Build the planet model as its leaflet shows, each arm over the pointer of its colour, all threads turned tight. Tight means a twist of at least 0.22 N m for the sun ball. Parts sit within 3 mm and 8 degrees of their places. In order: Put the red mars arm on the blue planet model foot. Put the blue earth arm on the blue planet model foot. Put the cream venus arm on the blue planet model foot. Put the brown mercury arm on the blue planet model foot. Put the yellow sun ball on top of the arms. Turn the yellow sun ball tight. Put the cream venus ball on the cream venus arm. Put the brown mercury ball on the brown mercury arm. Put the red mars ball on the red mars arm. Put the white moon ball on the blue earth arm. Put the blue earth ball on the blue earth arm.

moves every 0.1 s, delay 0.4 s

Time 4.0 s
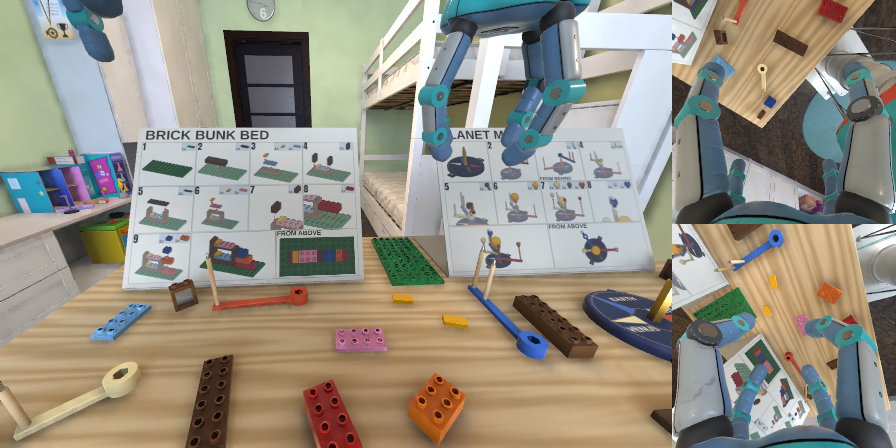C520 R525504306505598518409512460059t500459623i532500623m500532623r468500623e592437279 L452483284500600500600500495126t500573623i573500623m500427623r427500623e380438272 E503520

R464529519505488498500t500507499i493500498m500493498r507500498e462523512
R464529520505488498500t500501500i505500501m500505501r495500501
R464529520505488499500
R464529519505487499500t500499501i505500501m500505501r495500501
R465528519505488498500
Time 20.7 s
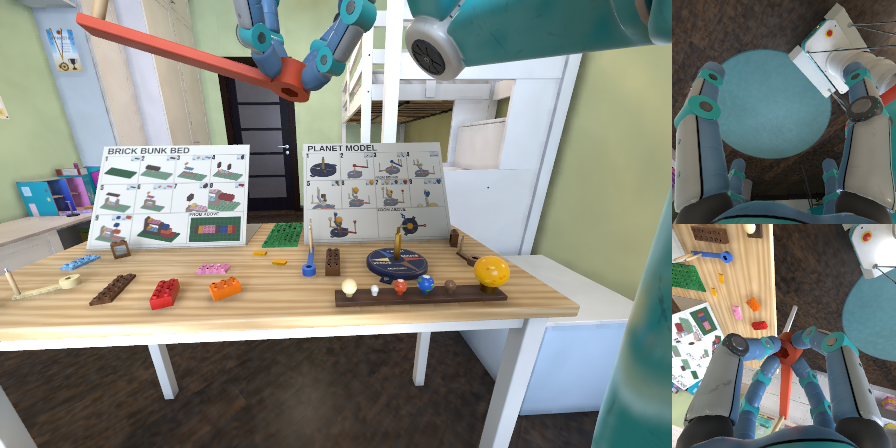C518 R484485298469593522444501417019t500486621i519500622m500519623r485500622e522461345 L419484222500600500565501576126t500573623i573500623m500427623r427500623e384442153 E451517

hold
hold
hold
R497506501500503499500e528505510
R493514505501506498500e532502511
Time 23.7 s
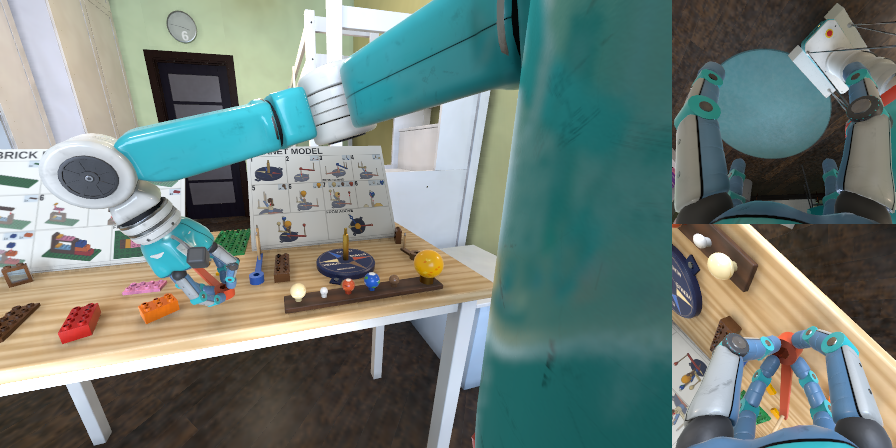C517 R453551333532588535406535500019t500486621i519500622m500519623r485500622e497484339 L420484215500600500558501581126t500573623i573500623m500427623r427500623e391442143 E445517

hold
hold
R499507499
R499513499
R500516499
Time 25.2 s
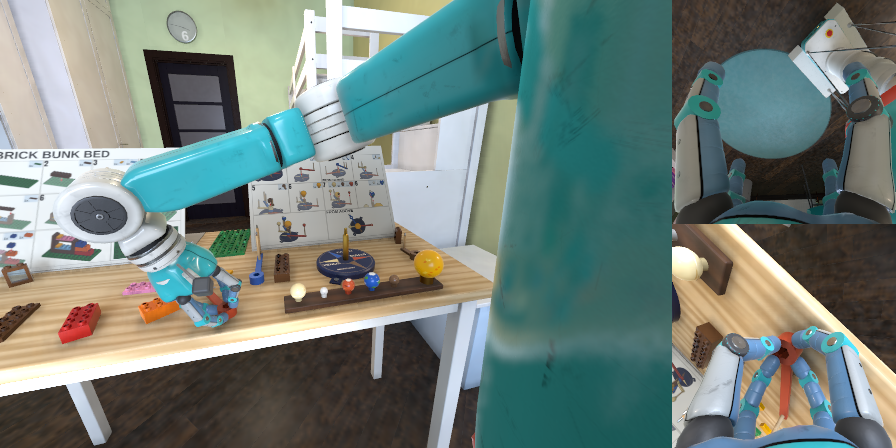C517 R453560334532588535406535500019t500486621i519500622m500519622r485500622e496489338 L420484215500600500558500581126t500573623i573500623m500427623r427500623e391442143 E445517

R500501499t500498499i494500496m500495496r502500497
Rt500488501i506500500m500507500r490500501
R499500499t500484502i510500501m500511501r486500502
R499499498t500484503i512500502m500512502r485500503 L499501498
R499497498t500492501i508500501m500508501r491500501
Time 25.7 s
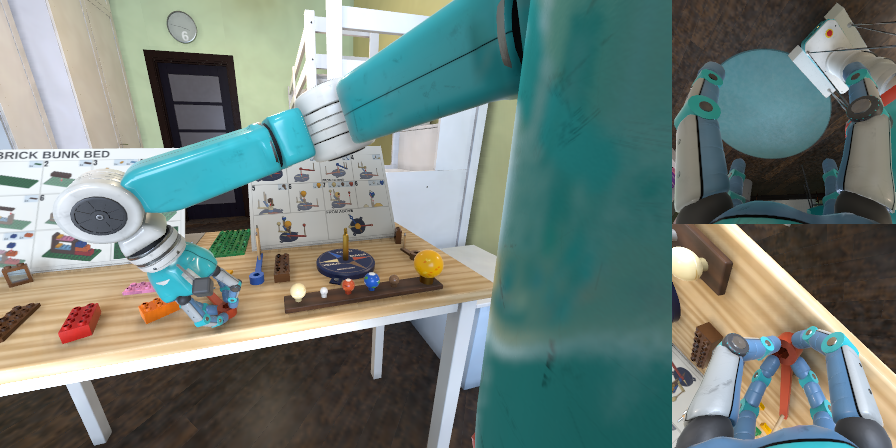C517 R453560334532588536406535500019t500486621i519500622m500519622r485500622e496489338 L420484215500600500558501581126t500573623i573500623m500427623r427500623e391442143 E445517

R500495499t500498500i506500501m500506501r497500500e509493508
R500492500500500501500t500501500
R500492499497500503500i501500500m500501500
R500494499494501505500i499500500m500499500
R501496500491502508500
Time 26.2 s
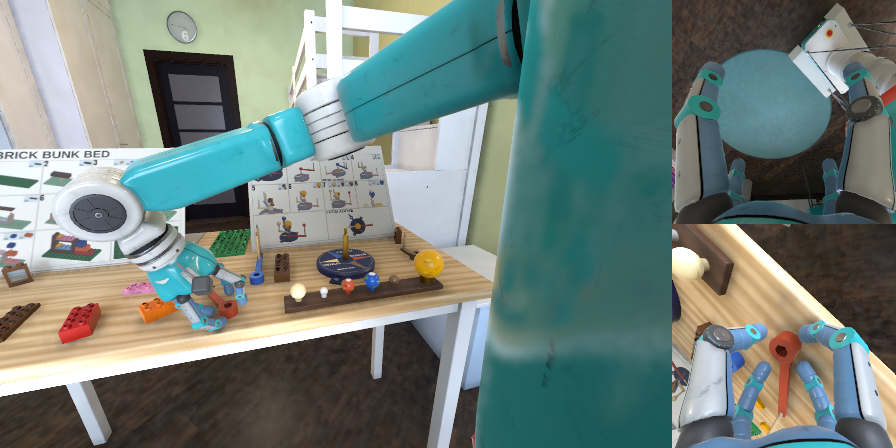C517 R453559333532588535406535500047t500469623i529500623m500529623r470500623e496488338 L420484215500600500558501581126t500573623i573500623m500427623r427500623e391442143 E445517

R502495501489502511500
R502495501488502512500
R501495501488501512500
R501495500488501512500
R501495501489502511500
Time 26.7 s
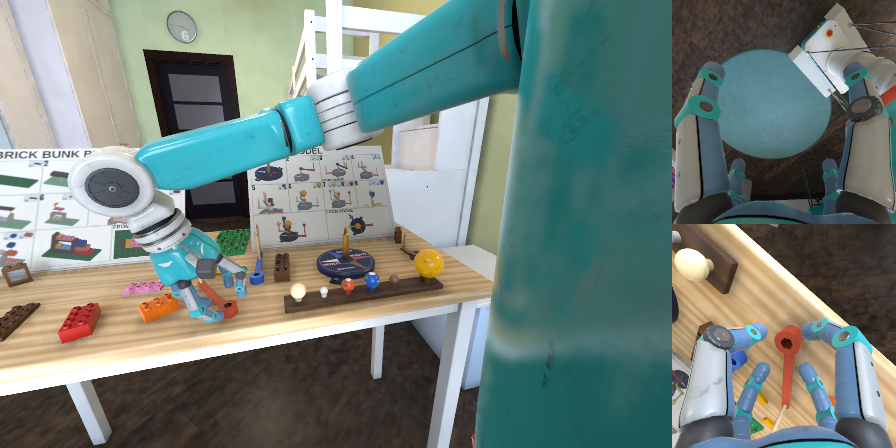C517 R453556333524594525403525498047t500470623i530500623m500530623r470500623e504485343 L420484215500600500558500581126t500573623i573500623m500427623r427500623e391442143 E445517

R501497500492502508500
R501498500495501505500
R500499499497500502500
hold
hold
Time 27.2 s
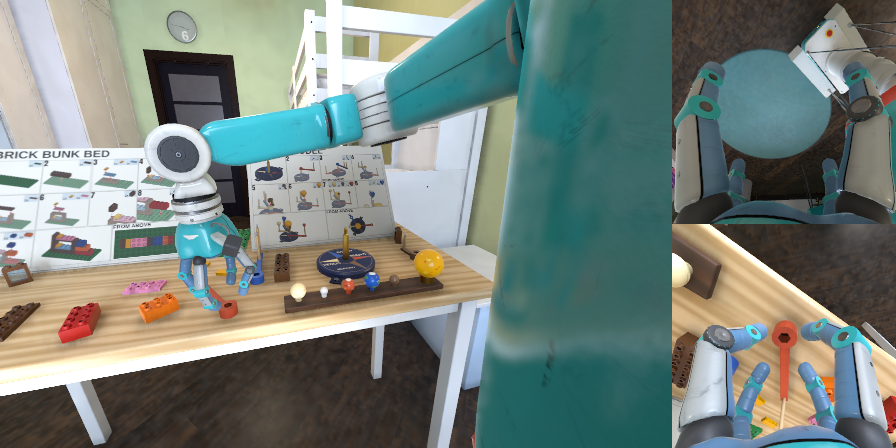C517 R453553334503600504400503499046t500470623i530500623m500530623r470500623e517485349 L420484215500600500558501581126t500573623i573500623m500427623r427500623e391442143 E445517

R500501499
hold
hold
R500501499
R501501499
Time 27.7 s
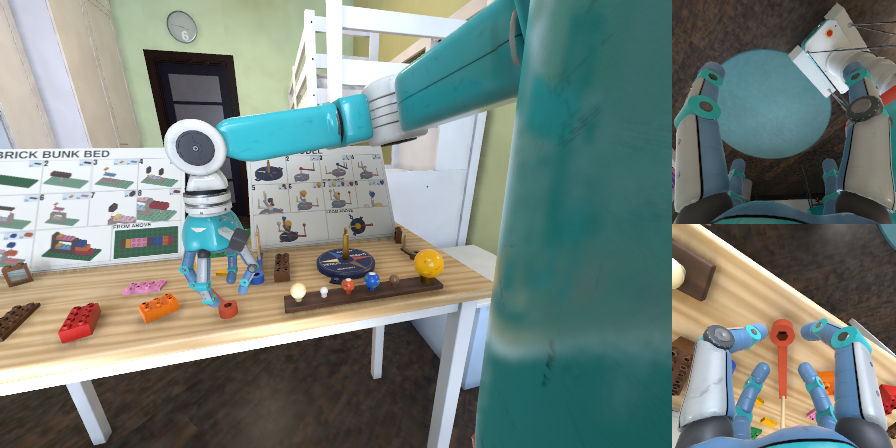C517 R453552334500600500400500499046t500470623i530500623m500530623r470500623e519485350 L420484215500600500558501581126t500573623i573500623m500427623r427500623e391442143 E445517

hold
R500501498
hold
hold
R500507499
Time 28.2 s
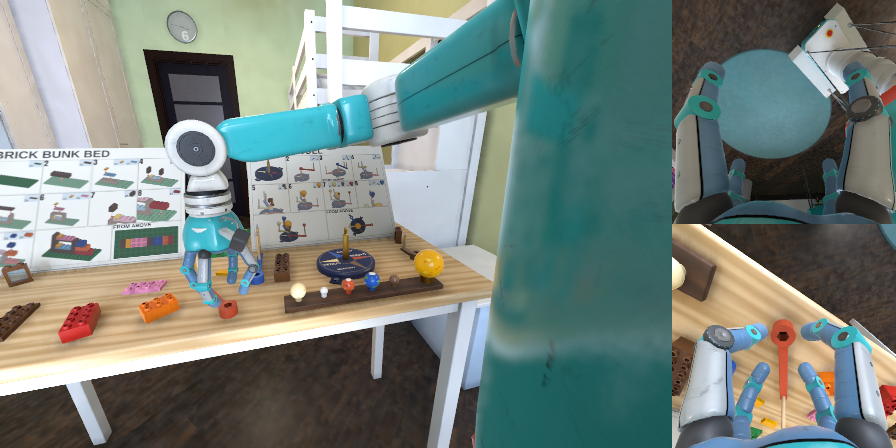C517 R454552334500600501400500499046t500470623i530500623m500530623r470500623e519485350 L420484215500600500558501581126t500573623i573500623m500427623r427500623e391442143 E445517

R500513499
R501516499
R500515499
R500514499
R500512498
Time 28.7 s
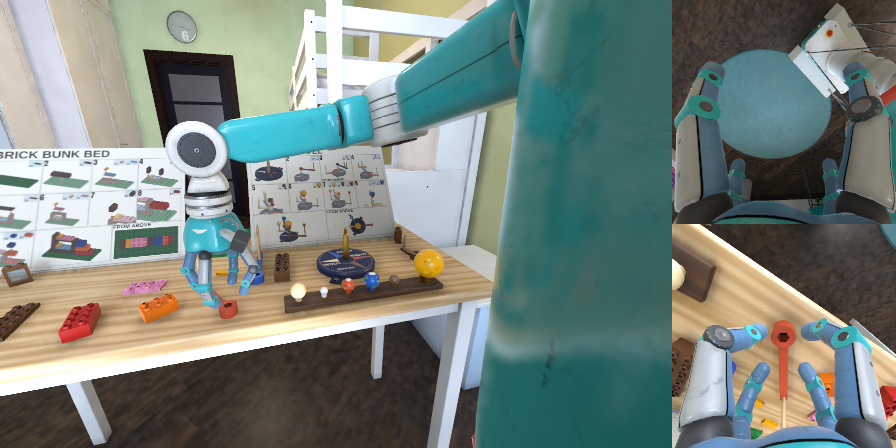C517 R454554334500600501400500499046t500470623i530500623m500530623r470500623e519486349 L420484215500600500558501581126t500573623i573500623m500427623r427500623e391442143 E445517

R500507498
hold
hold
hold
hold
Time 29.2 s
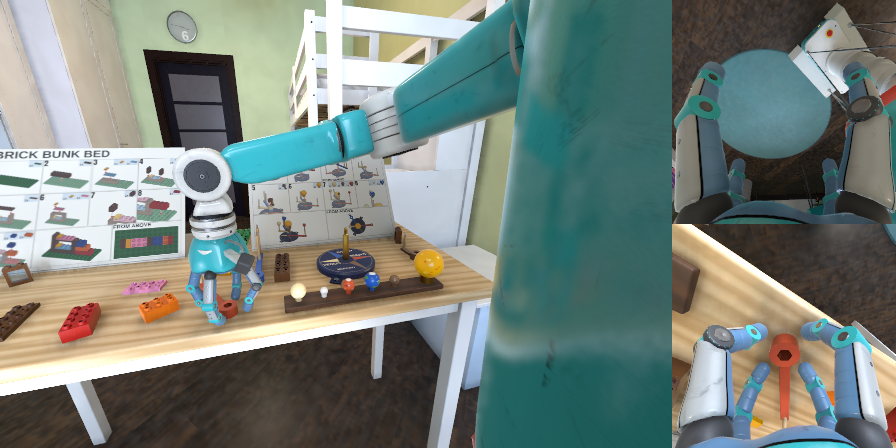C517 R454561334500600500400500499046t500470623i530500623m500530623r470500623e519490349 L420484215500600500558501581126t500573623i573500623m500427623r427500623e391442143 E445517

R499500499
hold
hold
hold
Rt500505500i495500500m500495500r505500500
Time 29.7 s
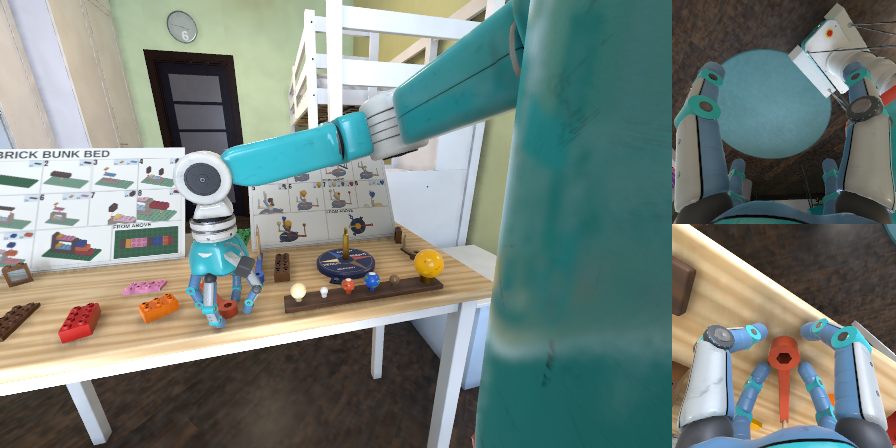C517 R454562334500600501400500499046t500470623i530500623m500530623r470500623e519490349 L420484215500600500558501581126t500573623i573500623m500427623r427500623e391442143 E445517

hold
Rt500505500i494500500m500495500r505500500
Rt500505500i494500500m500495500r505500500
Rt500505500i494500500m500495500r505500500
Rt500505500i494500500m500495500r505500500
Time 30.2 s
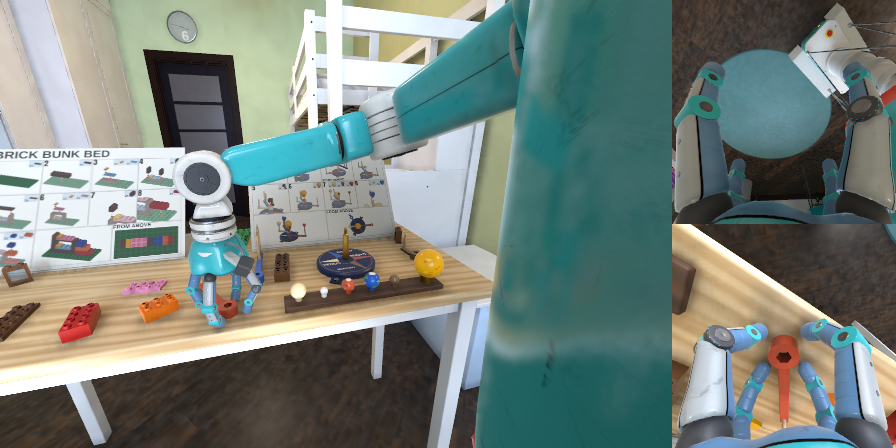C517 R454561334500600501400500499042t500473623i528500623m500528623r472500623e519490349 L420484215500600500558501581126t500573623i573500623m500427623r427500623e391442143 E445517

Rt500505500i494500500m500495500r505500500
Rt500505500i494500500m500495500r505500500
Rt500503498i496500498m500496498r504500498
Rt500508496i488500494m500489495r511500495
Rt500512493i482500489m500482490r518500490
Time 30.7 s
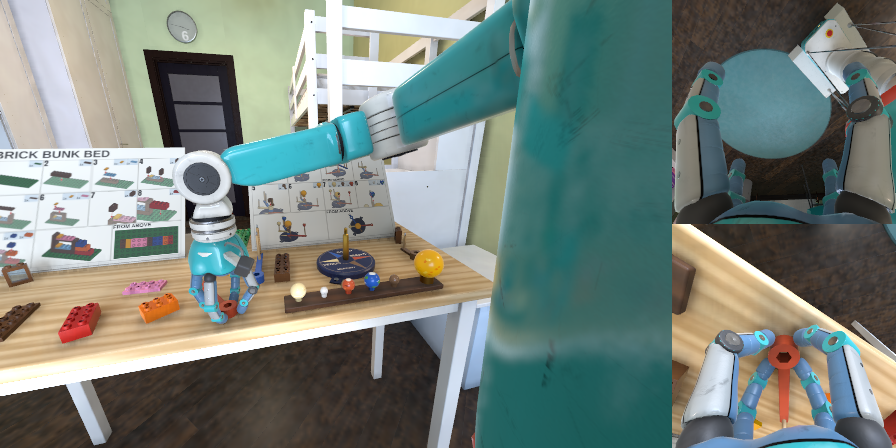C517 R454561334500600501400500499027t500480623i520500624m500521623r479500623e519490349 L420484215500600500558501581126t500573623i573500623m500427623r427500623e391442143 E445517

Rt500514493i480500489m500480490r520500490
R500497499
R500491499
R500482498
R500472498
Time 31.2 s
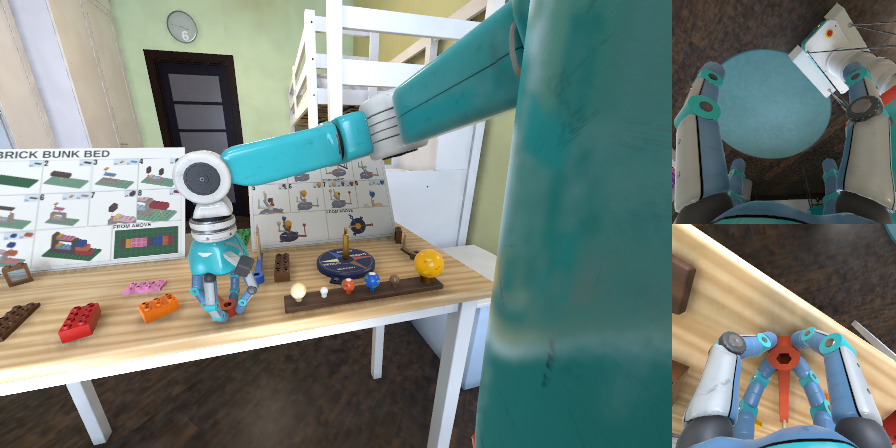C517 R454561334500600501400500499023t500482623i518500623m500519623r481500623e519490349 L420484215500600500558501581126t500573623i573500623m500427623r427500623e391442143 E445517

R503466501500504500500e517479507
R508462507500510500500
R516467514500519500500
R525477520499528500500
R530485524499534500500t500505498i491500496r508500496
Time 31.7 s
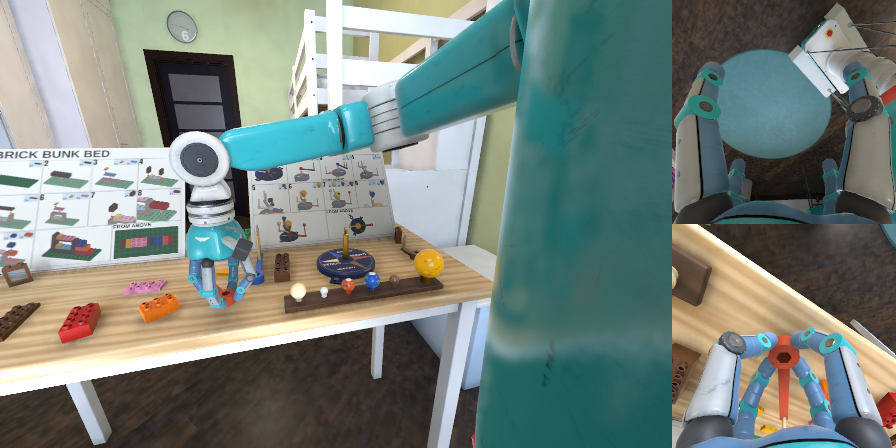C517 R454552334500600501400500499023t500482623i518500623m500519623r481500623e520483350 L420484215500600500558501581126t500573623i573500623m500427623r427500623e391442143 E445517

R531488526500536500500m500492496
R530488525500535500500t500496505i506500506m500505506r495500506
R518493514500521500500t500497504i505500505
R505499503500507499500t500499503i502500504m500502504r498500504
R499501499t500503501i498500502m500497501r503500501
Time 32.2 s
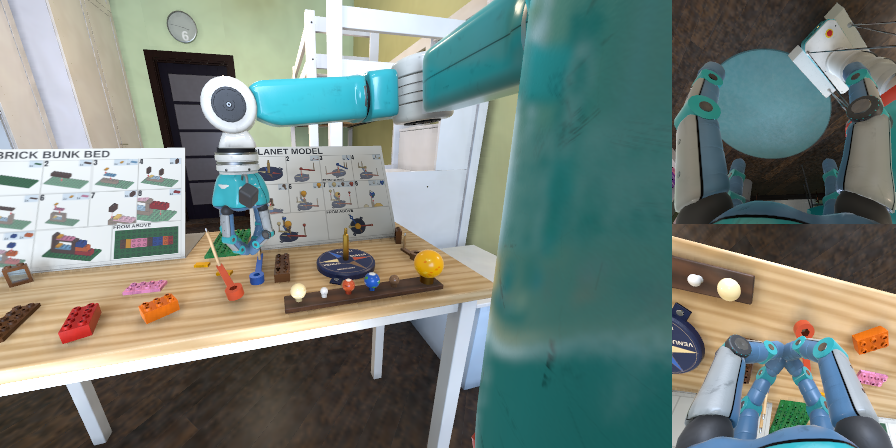C517 R466538345500600500411500545002t500492619i506500618m500507618r493500618e536475353 L420484215500600500558501581126t500573623i573500623m500427623r427500623e391442143 E445517

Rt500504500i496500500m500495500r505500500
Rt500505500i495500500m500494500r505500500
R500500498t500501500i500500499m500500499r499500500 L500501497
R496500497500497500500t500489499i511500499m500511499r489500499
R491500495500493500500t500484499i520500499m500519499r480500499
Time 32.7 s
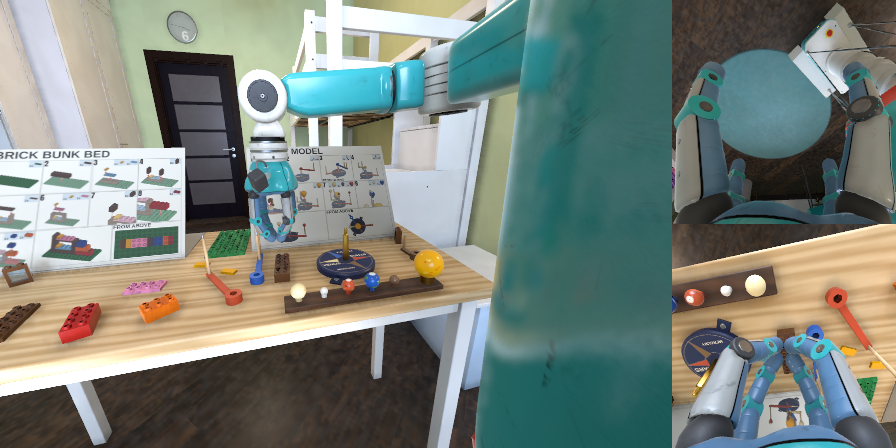C517 R472535351501600500425500567006t500491623i509500624m500510624r491500623e541473353 L420484215500600500558500581126t500573623i573500623m500427623r427500623e391442143 E445517

R482502491500486500500t500481500i520500500m500519500r480500500
R473503488500479500500t500487500
R469502486500475500500
R469503486500473500500
R474508488501474500500r499500500
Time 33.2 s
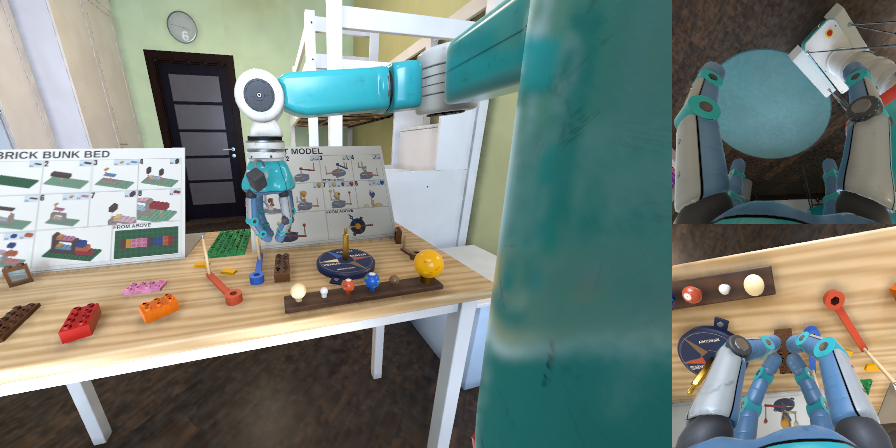C517 R469535350500600500421500561026t500480623i520500623m500520623r480500623e537474353 L420484214500600500558501581126t500573623i573500623m500427623r427500623e391442143 E445517

R481514491501476500500
R489515494500481500500
R496513497500487500500
R499508498500493501500
hold
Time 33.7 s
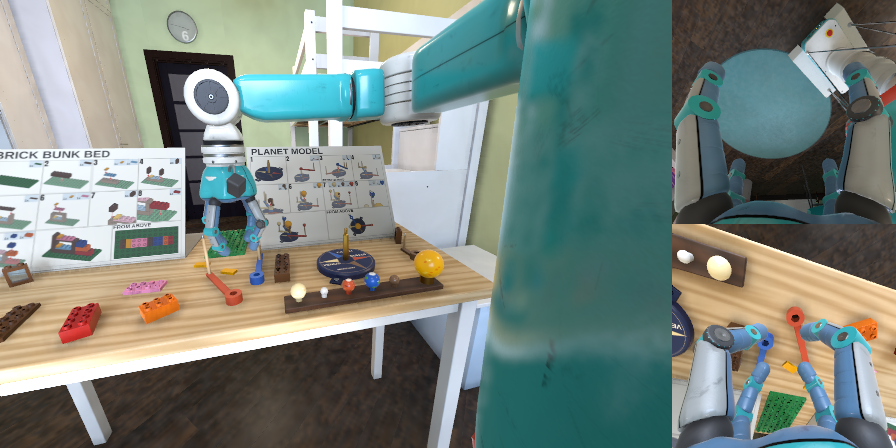C517 R455538344500600501402500518045t500470623i529500623m500529623r470500623e522479351 L420484214500600500558501581126t500573623i573500623m500427623r427500623e391442143 E445517

hold
R500507498500500500500
R500514499
R500523499
R499529499
